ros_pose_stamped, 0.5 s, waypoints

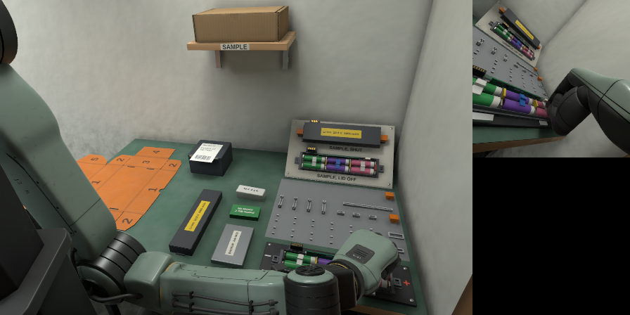R 44 -590 48, 22 -45 -87, 58 -65 48, 0, tips 27 53 97, 22 62 150, 8 53 90, -14 48 80. Base. Camera -344 -315 578, 86 -4 -51, -9 -99 -6
pose: {position: {x: 0.0443, y: -0.5895, z: 0.0480}, orientation: {x: 0.909, y: 0.329, z: 0.027, w: 0.255}}
gripper: {position: 0.0000}
thumb: {thumb_x: 0.0273, thumb_y: 0.0525, thumb_z: 0.0965}
index: {index_x: 0.0223, index_y: 0.0623, index_z: 0.1503}
middle: {middle_x: 0.0077, middle_y: 0.0527, middle_z: 0.0897}
ring: {ring_x: -0.0138, ring_y: 0.0480, ring_z: 0.0801}
base: {forward: 0.0000, left: 0.0000, turn_left: 0.000}

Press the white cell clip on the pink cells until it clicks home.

pose: {position: {x: 0.0464, y: -0.5876, z: 0.0479}, orientation: {x: 0.915, y: 0.324, z: 0.027, w: 0.239}}
thumb: {thumb_x: 0.0278, thumb_y: 0.0527, thumb_z: 0.0979}
index: {index_x: 0.0255, index_y: 0.0438, index_z: 0.1430}
middle: {middle_x: 0.0077, middle_y: 0.0527, middle_z: 0.0896}
ring: {ring_x: -0.0138, ring_y: 0.0480, ring_z: 0.0800}
